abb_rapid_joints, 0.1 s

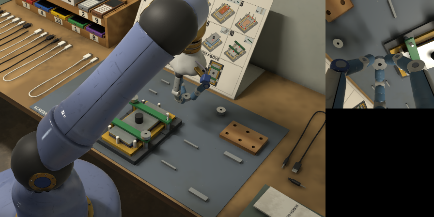R joints 41 41 59 101 -40 61 -91, 526 10 94, 1 0 -100, -55 84 -1, 19, tips 0 -18 146, 16 9 147, -15 8 147. Torso joints 474. Base. Camera -268 -530 865, 60 47 -65, 63 -78 2
MoveAbsJ [40.5,40.6,58.7,100.8,-39.6,61.1,-91.2], vmax, fine, tool0;
g_MoveTo 19.4;
Set_thumb [0.0,-18.4,146.0];
Set_index [15.5,8.8,146.7];
Set_middle [-14.7,8.2,146.6];
Set_torso [473.8];
Set_base [0.0,0.0,0.0];

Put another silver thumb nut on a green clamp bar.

MoveAbsJ [46.7,39.9,66.4,106.3,-41.8,62.5,-112.3], vmax, fine, tool0;
g_MoveTo 4.9;
Set_thumb [0.0,-8.2,141.4];
Set_index [0.7,0.1,139.0];
Set_middle [-0.7,1.9,140.0];
Set_base [-0.1,0.0,0.0];
